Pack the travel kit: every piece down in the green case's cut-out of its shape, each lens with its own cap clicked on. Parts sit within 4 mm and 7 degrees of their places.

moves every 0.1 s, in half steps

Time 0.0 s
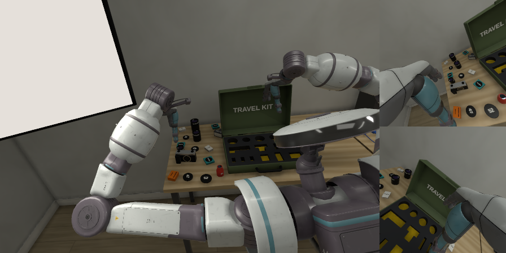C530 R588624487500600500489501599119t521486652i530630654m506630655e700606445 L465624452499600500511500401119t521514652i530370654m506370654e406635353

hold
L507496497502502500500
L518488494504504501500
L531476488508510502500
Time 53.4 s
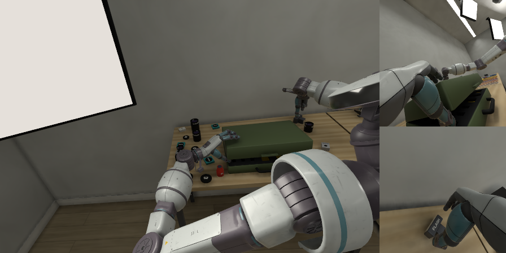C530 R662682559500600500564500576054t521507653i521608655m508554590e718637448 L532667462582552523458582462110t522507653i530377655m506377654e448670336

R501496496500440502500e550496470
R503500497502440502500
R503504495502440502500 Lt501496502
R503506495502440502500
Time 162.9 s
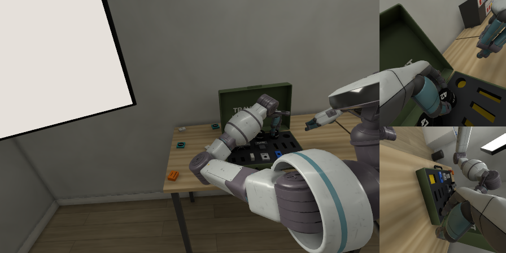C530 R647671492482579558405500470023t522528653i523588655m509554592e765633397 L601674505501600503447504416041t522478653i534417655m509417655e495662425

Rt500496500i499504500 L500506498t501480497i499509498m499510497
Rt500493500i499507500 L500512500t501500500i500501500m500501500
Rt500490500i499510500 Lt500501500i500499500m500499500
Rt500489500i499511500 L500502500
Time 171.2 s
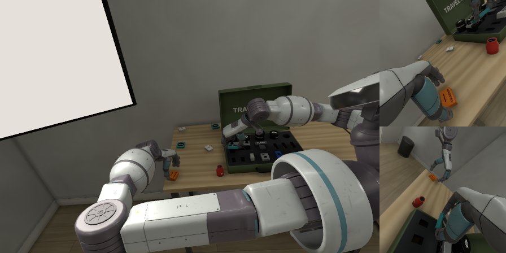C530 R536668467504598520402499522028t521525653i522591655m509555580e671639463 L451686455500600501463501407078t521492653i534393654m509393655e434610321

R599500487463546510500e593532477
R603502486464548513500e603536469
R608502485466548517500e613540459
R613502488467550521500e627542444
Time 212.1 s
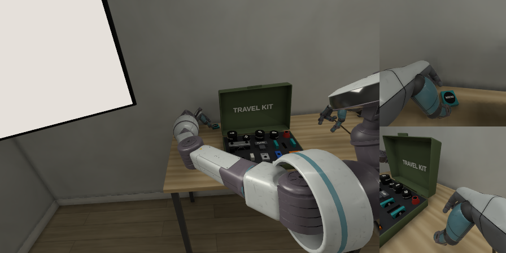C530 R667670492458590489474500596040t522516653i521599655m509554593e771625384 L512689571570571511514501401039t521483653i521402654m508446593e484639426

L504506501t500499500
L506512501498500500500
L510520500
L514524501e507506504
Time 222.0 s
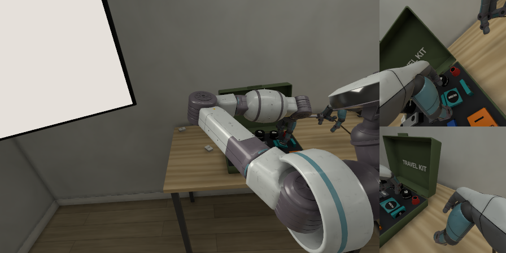C530 R667670492458590489474500596040t522516653i521599655m509554593e771625384 L603669481482598501496500400046t521487653i521397655m509445593e499593437

hold
L500502500499500496500t500497500i500503500
L496504499500498490500t500495500i500505500
L492508500500498482500
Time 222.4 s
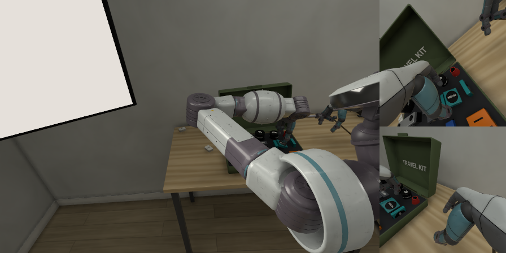C530 R667670492457590489474500596040t522516653i521599655m509554593e771625384 L603670481487599501497500400041t521484653i521400655m509445593e497595436

L491512502499500477500e454528478
L489516502499500475500t500492499i501508499m500500498e447530472
Re500502502 L490518500500500473500t500499500i500501500m500501500e446538468
L490522500500500473500t500495500i500506500m500500499e444542467
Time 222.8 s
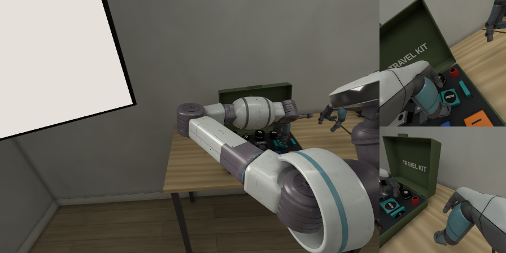C530 R667670492458590489474500596040t522516653i521599655m509554593e771624384 L602674481506600500496500400034t521479653i522405654m509446592e486601431

L488528497499498475500t500503500i499497500m500500501
L491520502502498482500t500502500i500498500
L492524498500500490500m500500501
L496516499
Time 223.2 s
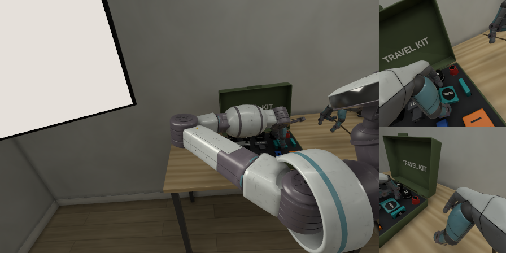C530 R667670492458590489474500596040t522516653i521599655m509554593e771625384 L600678481517598500497501400037t521481653i522403654m509446593e479610426

hold
L500502500
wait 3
Lt500496500i500503500
L500502500t500494500i500505500
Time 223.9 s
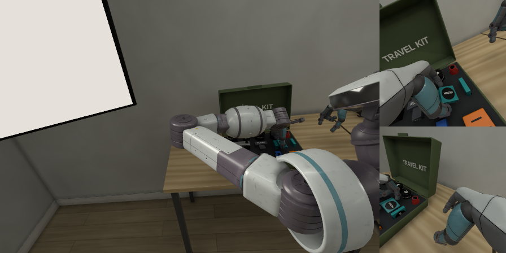C530 R667670492458590489474500596040t522516653i521599655m509554593e771625384 L600679481517598500497501400036t521481653i522403654m509446593e478611426

hold
Lt500496500i500505500
Lt500496500i500499500
Lt500497500i500504500
Lt501490498i501511498m500500497
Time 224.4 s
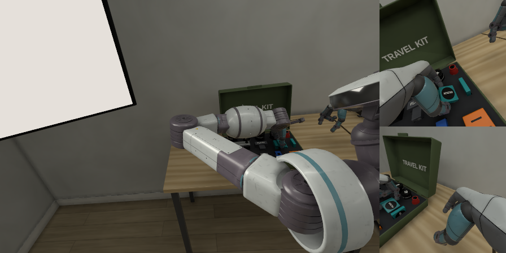C530 R667670492458590489474500596040t522516653i521599655m509554593e771625384 L600679481517598500497501400029t521476653i521406655m509446593e478611426

Lt501484497i502519497m500501496
L500492500t502483497i503519497
L500482498t502482497i503520497m500500496
L502478498499500504500m500500496
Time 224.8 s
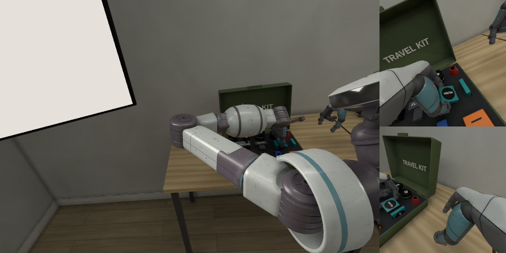C530 R667670492458590489474500596040t522516653i521599655m509554593e771625384 L600677481517599500497501400027t522475653i522408655m509446588e478610425

L506480499500500510500t501482496m500500496
L512478501502500519500t501481496m500500496e537458527
L516480501502500529500e557444537
Re500502500 L518482500500502537500i502519496m500500496
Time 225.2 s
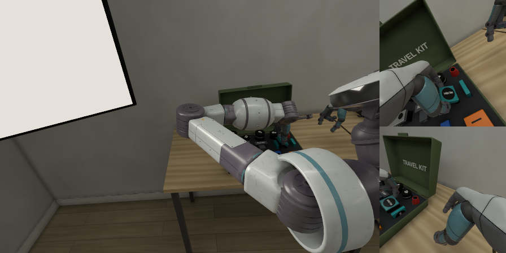C530 R667670492458590489474500596040t522516653i521599655m509554593e771625384 L602672481501600501497501400027t522475653i522408655m509446583e486602431

L522484501501502543500e593444551
L523490499500500549500m500499497e608442550
L526480502501500551500e623432545
L529486498502500558500e640440543
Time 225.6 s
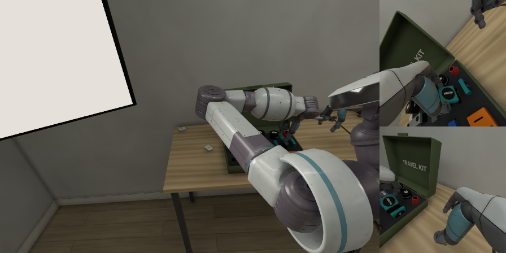C530 R667670492458590489474500596040t522516653i521599655m509554593e771625384 L605669481465594502496500400028t522475653i522408655m509445580e508590441

L531488499503500562500m500499499e652448537
L529494500501502560500e645462528
L525500499502502556500e633476519
L519512498502500546500e614492513
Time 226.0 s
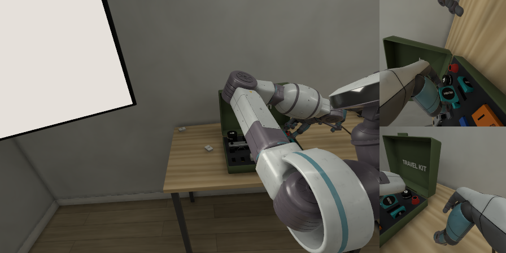C530 R667670492458590489474500596040t522516653i521599655m509554593e771625384 L609668481430571503495500400028t522475653i522408655m509444579e538581447

L515522499501500535500e577522513
L508524502500500520500e538540512
L502524500e508540510
L500516500502502502500e496534507
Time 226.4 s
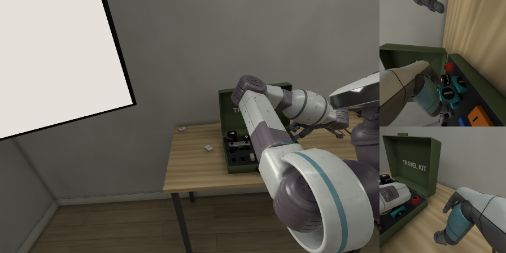C530 R667670492458590489474500596040t522516653i521599655m509554593e771625384 L610672481421562503496500400028t522475653i522408655m509444579e549588449

L500510498e495526505
Le495516503
hold
hold
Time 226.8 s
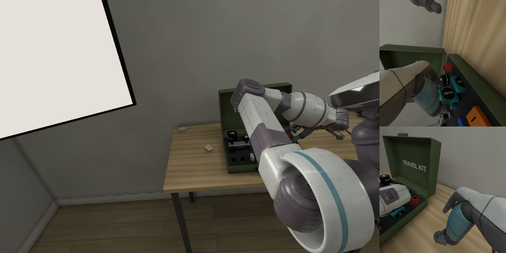C530 R667670492458590489474500596040t522516653i521599655m509554593e771625384 L611673481421561504495500400028t522475653i522408655m509444579e548591450

hold
hold
L500504502502498500500
L500508502
L500508502
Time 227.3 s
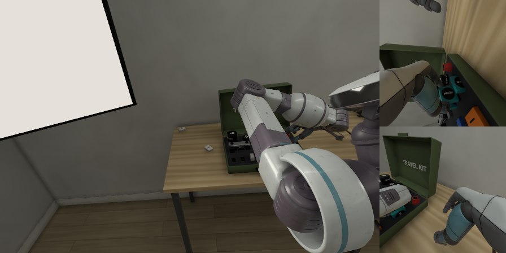C530 R667670492458590489474500596040t522516653i521599655m509554593e771625384 L610674481421561504496501400028t522475653i522408655m509444579e548592450

L500506502502500500500e493520503
L500506500
L498508500
L500506500
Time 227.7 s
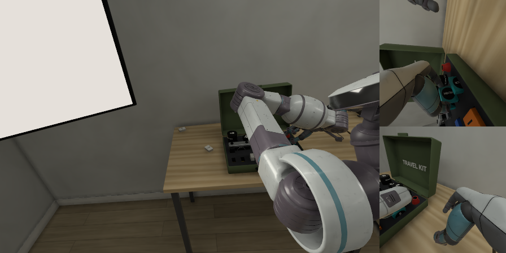C530 R667670492458590489474500596040t522516653i521599655m509554593e771625384 L610675482421561504496502400028t522475653i522408655m509444579e548595450

L500510498
hold
hold
hold
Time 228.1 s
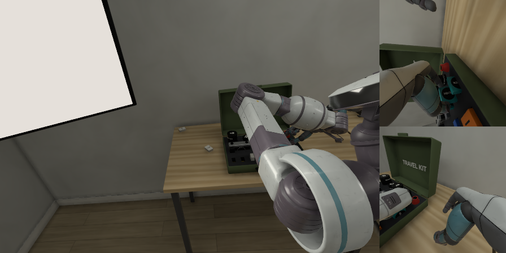C530 R667670492458590489474500596040t522516653i521599655m509554593e771625384 L610677481421561504496502400028t522475653i522408655m509444579e548596451

L500506500
L500514500
L500518500e502520502
L500520500e502520502
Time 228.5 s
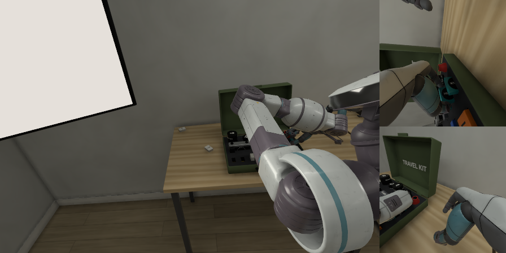C530 R667670492458590489474500596040t522516653i521599655m509554593e771625384 L610679481421561504496502400028t522475653i522408655m509444579e548598451

L500518500e500518502
L500514500e500514502
L500508500e502504500
L500506500
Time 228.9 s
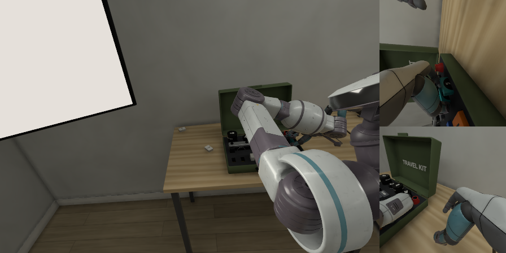C530 R667670492458590489474500596040t522516653i521599655m509554593e771626384 L610682481421561504496502400028t521475653i522408655m509444579e548601451

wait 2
L500502500
hold
Lt501486497i502514497
Lt500495499i500505499
L500500500t500501500i500499500
hold
Lt500501500
Li500499500
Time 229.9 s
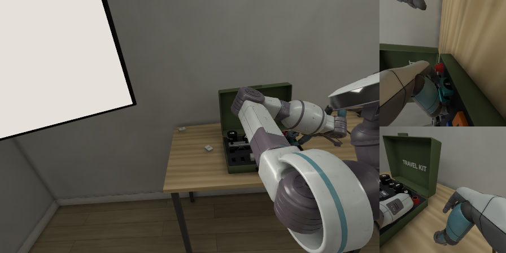C530 R667670492458590489474500596040t522516653i521599655m509554593e771625384 L610682481421561504496502400032t521477653i521406655m509444579e548601451

Lt501503500i500497500
Lt501507500i500493500m500501504
L500496500t501510500i500491500m500501508
L500484500t500509500i500492500m500502509
L500468500m500500509e495472497
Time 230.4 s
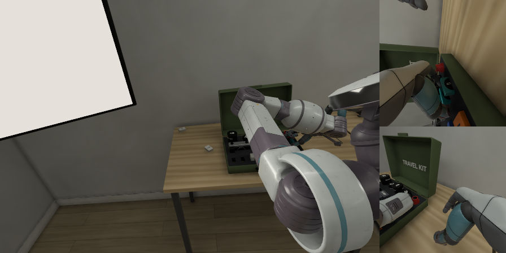C530 R667670492458590489474500596040t522516653i521599655m509554593e771625384 L610681481421561504496502400044t522486653i521397655m509446586e548600451

L496454501500498500500m500500506e499448494
L489446504500496498500e501426488
L469442510500490492500m500500502e480402479
L443440516499482484500e457394470
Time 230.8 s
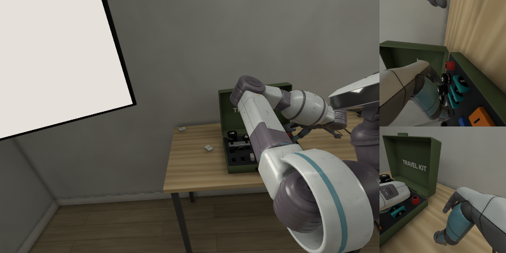C530 R667670492457590489474500596040t522516653i521599655m509554593e771626384 L607670482422563502499502400047t521488653i521396655m509446592e547585448

L411446526501472476500e415424469
L387464529502466472500e377470471
L378478533504464470500
L378490533509462469500e357532469
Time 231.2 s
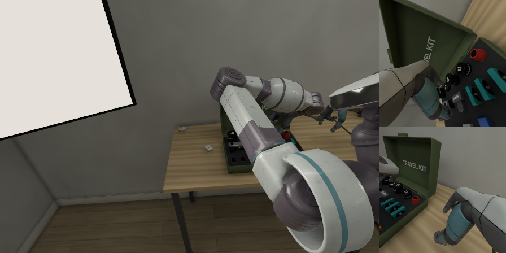C530 R667670492457590489474500596040t522516653i521599655m509554593e771625384 L586662488438577487523502403047t521488653i521396655m509446593e523575442

L379494531510462472500e367534463
L375498530512462472500e375524452
L375496530514462472500e383520446
L373498528516462473500e388526441
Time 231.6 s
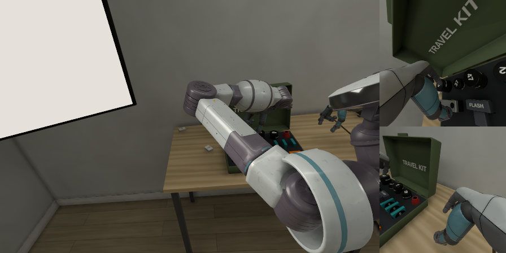C530 R667670492457590489474500596040t522516653i521599655m509554593e771625384 L560662494462590480551502414047t521488653i521396655m509446593e495582432

L373498528520462476500e393528436
L374500526522462476500e404528434
L376496526523464478500e414520432
L376498524525462481500e424522434
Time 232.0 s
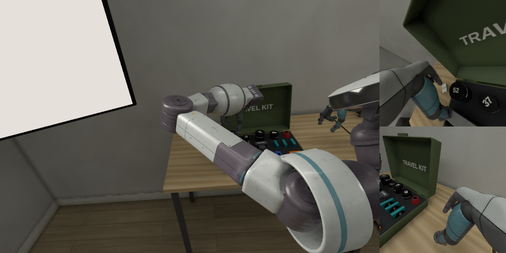C530 R667670492457590489474500596040t522516653i521599655m509554593e771625384 L533661501486598487573502432047t521488653i521396655m509446593e473587417

L378498527527462481500e432524436
L378500527526462483500e438528437
L381502531528462486500e450526446
L385502540531462488500e462522457
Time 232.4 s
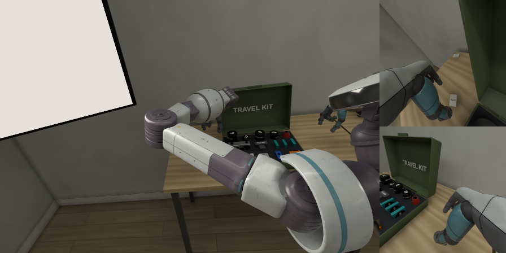C530 R667670492457590489474500596040t522516653i521599655m509554593e771626384 L507662508501600504590501457047t521488653i521396655m509446593e459593404

L396500553533462491500
L407500562532462493500
L414502573532464495500e504522511
L422502585531464497500e518516531
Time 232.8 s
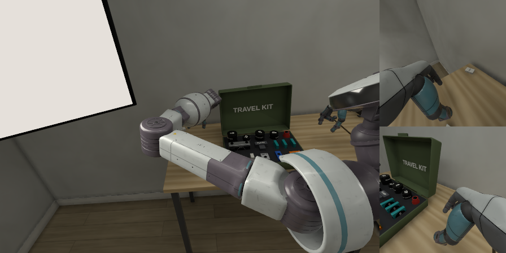C530 R667670492458590489474500596040t522516653i521599655m509554593e771625384 L485661522504596528599501485047t521488653i521396655m509446593e457598402

L434502596533464499500e534518548
L444504605532466503500e548524564
L452506608530466504500e561524575
L460512610529468506500e573528579
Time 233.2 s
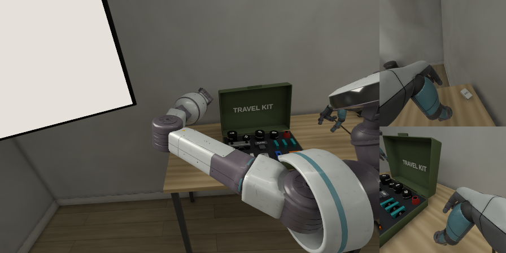C530 R667670492458590489474500596040t522516653i521599655m509554593e771625384 L471662545494587548599500512047t521488653i521396655m509446593e466603414

L462528608529468508500e586540584
L465544603527470508500e598550585
L474566580521478509500
L486580554515484507500
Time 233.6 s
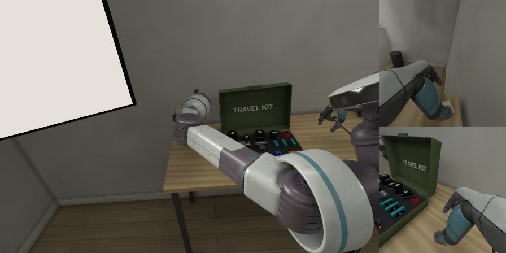C530 R667670492458590489474500596040t522516653i521599655m509554593e771625384 L462671567480577560595500532047t521488653i521396655m509446593e485613431

L496582530509492506500
L503568513
L505548503e517524508
L504532499
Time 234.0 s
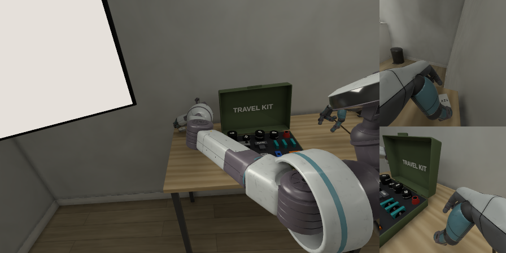C530 R667670492458590489474500596040t522516653i521599655m509554593e771625384 L461686571476575562593501536047t521488653i521396655m509446593e493623435

L504518499
L504508501
L502502502
hold
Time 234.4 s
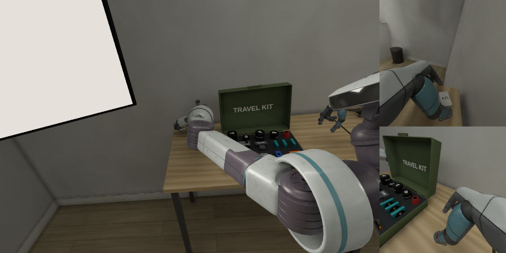C530 R667670492458590489474500596040t522516653i521599655m509554593e771625384 L461688571475574562593501536047t521488653i521396655m509446593e494624436

hold
hold
L502506502t500496500i500503500
L501512504502498498500t500494500i500504500
L498520508i500504500
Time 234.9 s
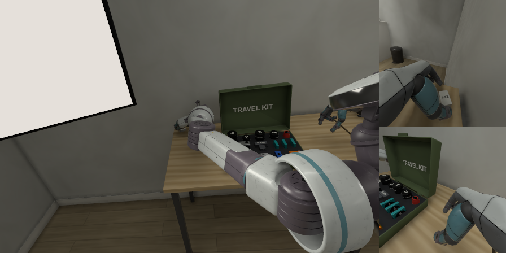C530 R667670492458590489474500596040t522516653i521599655m509554593e771625384 L461689571475574562593500536044t521486653i521398655m509446593e495625436

L496526509t500495500i500505500
L496524507t500496500i500505500
L498516508i500505500
L499508504t500497500i500505500
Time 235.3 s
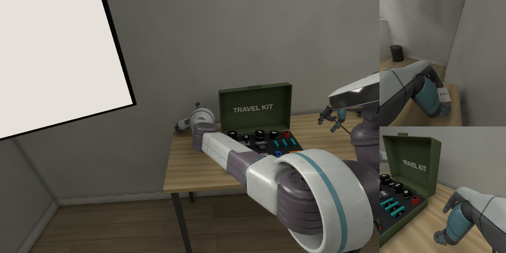C530 R667670492458590489474500596040t522516653i521599655m509554593e771625384 L460694573476574562593500536036t521480653i521403655m509446593e500629438

L500506500t500497500i500505500
Lt500496500i500505500
Lt500496500i501506500
Lt500496500i501506500
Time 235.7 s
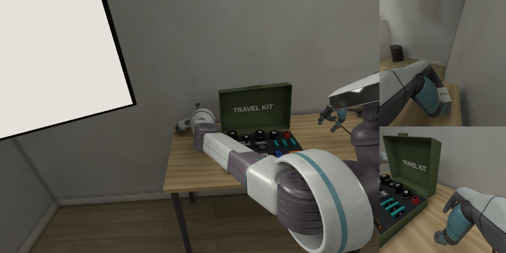C530 R667670492458590489474500596040t522516653i521599655m509554593e771625384 L460695573475574563593500536029t521477653i522409655m509446593e500630438

Lt500499500i500503500
Lt501492499i501508498m500500498
L500498500t501486498i502514497m500501496
L500492500t501483497i502516497
L501482494500502500500t501482497i502516497m500500496
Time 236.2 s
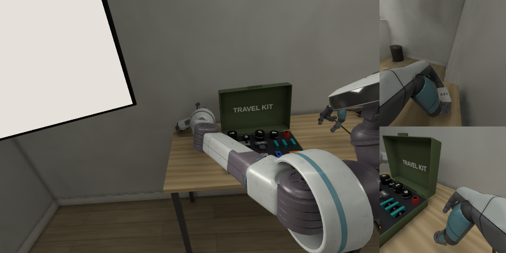C530 R667670492458590489474500596040t522516653i521599655m509554593e771625384 L461694573475574562593500536027t521476653i522411654m509447589e500629438

L509476477500512500500m500500496
L515472458500522500500m500500496e397454445
L523478442500528498500m500500496e387452428
L529488431498534498500e389464418
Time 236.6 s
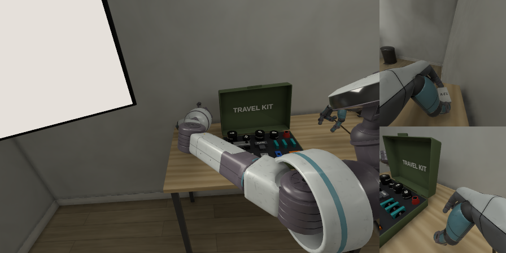C530 R667670492457590489474500596040t522516653i521599655m509554593e771625384 L464689565484574566597501524027t521476653i522411655m509446585e481621428

L536498420498542500500m500500496e388470402
L543500407498550500500e390472392
L547506398498552498500e398480384
L546506400498550498500t502483497m500499498e414488387
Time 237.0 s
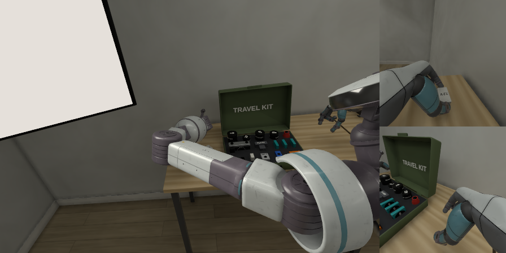C530 R667670492457590489474500596040t522516653i521599655m509554593e771625384 L474689546505574567600502490027t521476653i522411655m509446581e459616406

L541510413498546498500e433492402
L533516432498538498500e453500424
L523520452500528498500m500499499e470504448
L512524472500516498500
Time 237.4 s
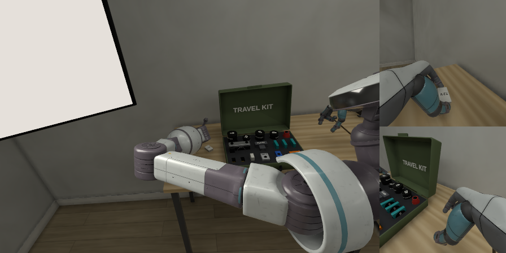C530 R667670492457590489474500596040t522516653i521599655m509554593e771625384 L482692530523574563593501464027t521476653i522411655m509445579e448615389

L505518489
L503512497500504500500
hold
hold
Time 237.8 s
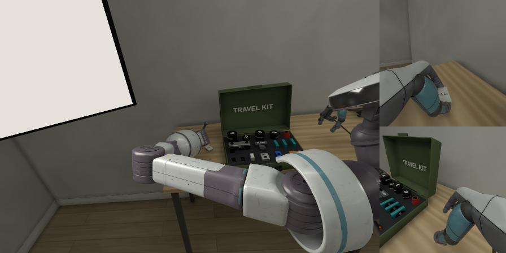C530 R667670492458590489474500596040t522516653i521599655m509554593e771625384 L483694528525574562592501460028t522476653i522411655m509445579e447616387

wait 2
Lt500487498i502513498
L502500500t500495499i501505499
Lt500501500i500499500
hold
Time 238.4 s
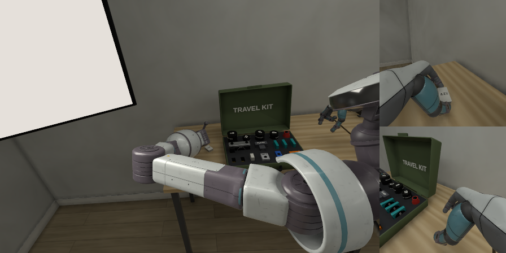C530 R667670492458590489474500596040t522516653i521599655m509554593e771625384 L483694528526574562592501460029t522476653i522410655m509445579e447616388

Lt500501500
L500498500t500501500i500499500
L500484500498500500500t500503500i500498500
L500468502498502500500t499506500i499493500m500501503
